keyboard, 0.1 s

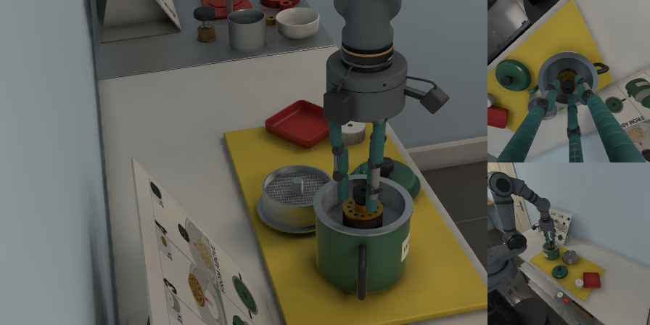R 123 668 902, 0 100 0, 33 0 -94, 37. Base. Camera 815, -3 56 83, 100 6 0

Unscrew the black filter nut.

> e11
